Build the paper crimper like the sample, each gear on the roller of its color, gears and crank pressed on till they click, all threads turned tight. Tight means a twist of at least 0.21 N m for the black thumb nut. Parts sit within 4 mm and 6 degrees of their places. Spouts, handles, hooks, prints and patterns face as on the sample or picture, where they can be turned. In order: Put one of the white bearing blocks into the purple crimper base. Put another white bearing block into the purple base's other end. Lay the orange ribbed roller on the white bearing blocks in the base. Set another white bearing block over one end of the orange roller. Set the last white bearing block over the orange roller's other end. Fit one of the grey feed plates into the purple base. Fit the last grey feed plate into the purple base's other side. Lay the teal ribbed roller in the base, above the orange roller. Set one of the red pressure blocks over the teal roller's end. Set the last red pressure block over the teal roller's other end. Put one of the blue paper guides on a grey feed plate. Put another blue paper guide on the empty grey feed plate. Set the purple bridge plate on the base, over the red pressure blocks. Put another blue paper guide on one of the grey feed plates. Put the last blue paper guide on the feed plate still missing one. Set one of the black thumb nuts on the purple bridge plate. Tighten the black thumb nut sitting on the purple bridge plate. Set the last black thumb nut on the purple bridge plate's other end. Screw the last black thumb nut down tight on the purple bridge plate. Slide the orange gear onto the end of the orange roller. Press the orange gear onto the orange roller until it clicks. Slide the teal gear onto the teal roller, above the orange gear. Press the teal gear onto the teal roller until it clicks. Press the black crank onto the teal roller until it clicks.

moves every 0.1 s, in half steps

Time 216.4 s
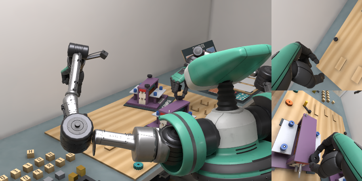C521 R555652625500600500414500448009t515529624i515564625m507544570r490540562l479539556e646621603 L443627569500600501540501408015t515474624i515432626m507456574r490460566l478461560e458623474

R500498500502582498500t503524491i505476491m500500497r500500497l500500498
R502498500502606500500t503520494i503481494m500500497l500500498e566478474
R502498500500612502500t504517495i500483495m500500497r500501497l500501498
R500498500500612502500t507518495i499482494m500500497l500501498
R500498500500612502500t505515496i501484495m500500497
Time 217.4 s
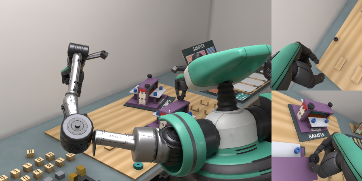C521 R555652625500600500474500597012t516528624i515565625m507545563r490542556l478541551e648605597 L443627569500600501540501408015t515474624i515432626m507456574r490460566l478461560e458623475

R500498500500618498500t502515496i502486496
R498500498500618498500t502513497i502489497e387470497
R498500498500618498500t502513497m500500499r500500499e386460481
R500498498500618498500i501490497e390458470
R500498500500618498500t504512497i501491497e397470466
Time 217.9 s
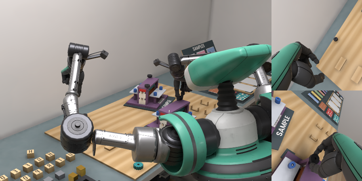C521 R555652625500600501569499572011t514528624i516564625m507545563r490543556l478542551e621595595 L443627569499600500540501408015t515474624i515432626m507456574r490460566l478461560e458623475

R500498500500610498500t502508498i500494498e411490474
R500498500498582500500t500502500i500499500
R500498500498548500500t500499500i501500500m500500501
R500498498498506500500t501498500i501501500
R500500498498466500500t501498500i501502500
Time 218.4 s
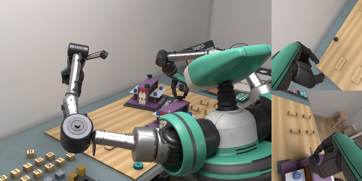C521 R555652625501600501597499523014t513526624i516566625m507545563r490543556l478542551e608595592 L443627569500600500540501408015t515474624i515432626m507456574r490460566l478461560e458623475

R500500498498426500500t501498500i500503500e547478499
R500498500500398500500t500497500i500504500
R502498500500386500500t500497500i500502500
R502500498500384500500i499502500m500499504r500498503l500500502e599494504
R500500498500384500500m500500506r500498506l501498505
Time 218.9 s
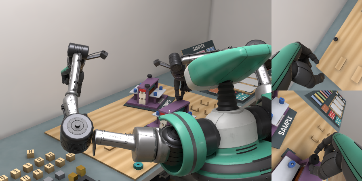C521 R555652625500600500548500588019t514523624i516570625m507544565r490542557l478542552e626591592 L443627569500600501540501408015t515474624i515432626m507456574r490460566l478461560e458623474

R500500498500384500500t501500500m500500506r500500505l500499503e612540518
R502498500500384500500t501500500m499500506r500500503l501498505
R504498501500386500500m499500502r500500502
R502500500498386500500m500500502r500500502e590558502
R500500500498386500500m500500502r500500502l500500502
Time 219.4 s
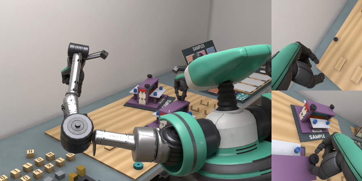C521 R555652625501600500450500587019t515523624i515571625m506544572r490541563l479539558e652603595 L443627569500600501540501408015t515474624i515432626m507456574r490460566l478461560e458623475

R500500502498388500500r500500502
R500500502498392500500e526544507
R500500502498394500500m500500501e503546516
R500498502496396501500r500499501
R502502502496392501500
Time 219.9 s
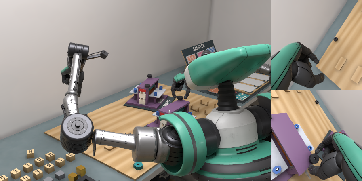C521 R555652625502600501400502510019t515523624i515571625m506543574r490541565l478539559e657615598 L443627569499600501540501408015t515474624i515432626m507456574r490460566l478461560e458623474

R500502500498388500500t500502500i500499500
R498500498498406502500t500505500i500496500
R498498498498436500500t500505500
R500498498500478500500t500504500i500495500
R502500500500518500500t500505499i500495499
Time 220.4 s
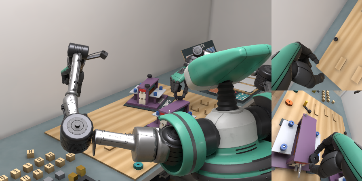C521 R555652625500600500416500446014t515527625i515567625m506543574r490540566l478539559e645620603 L443627569500600500540501408015t515474624i515432626m507456574r490460566l478461560e458623474

R502500500500560500500t501516496i502485496m500500498r500500498l501500498e548486484
R502500500500592500500t503527490i504476490m500500497r500500497
R502498500502610500500t504528489i505473489m500500497r500500497l501500497
R500498500502612500500t504528489i504473489m500500497r500500497e547468472
R500498498500610502500t506528489i500472488m500500497r500500497l501500498
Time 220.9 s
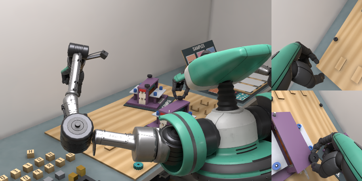C521 R555652626501600500402501519004t509533622i530561624m506544571r490540562l479539557e658616597 L443627569500600500540501408015t515474624i515432626m507456574r490460566l478461560e458623474

R499496494500606502500t512526490i491475488m500500497r500500497l500500498
R499496496502608500500t518525490i491476488m500500497r500500497l500500498e478452492
R500498502502612498500t519525490i497475488m500500497l500500498
R500498502502616500500t514521493i501481493m500500497r500501497l500501498
R498498500502616500500t507515495i500487496m500500497l500501498e411446502
